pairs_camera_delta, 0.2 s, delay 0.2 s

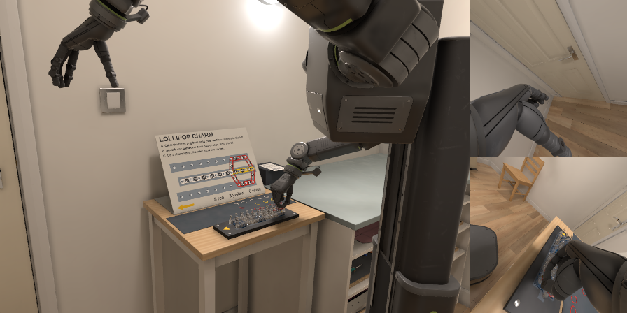R 164 177 1108, -1 97 23, -82 12 -56, 0, tips 15 35 92, 16 44 93, 6 38 53, -8 36 47, -18 35 43. L -281 -144 618, -1 97 23, 100 3 -7, 81, tips 13 10 103, 18 -89 104, 3 -89 105, -11 -90 102, -24 -88 86. Base. Camera 466, 1 -97 -23

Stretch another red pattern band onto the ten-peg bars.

R: position x=-7 y=-5 z=+11 rotation rx=+0.0 ry=+0.5 rz=+0.0 thumb thumb_x=+1 thumb_y=+7 thumb_z=-5 index index_x=+1 index_y=-8 index_z=-5 middle middle_x=+0 middle_y=+0 middle_z=+0 ring ring_x=+0 ring_y=+0 ring_z=+0 little little_x=+0 little_y=+0 little_z=+0 | L: position x=+0 y=+0 z=+0 rotation rx=+0.0 ry=+0.0 rz=+0.1 | base forward=+0 left=+0 turn_left=+0.0
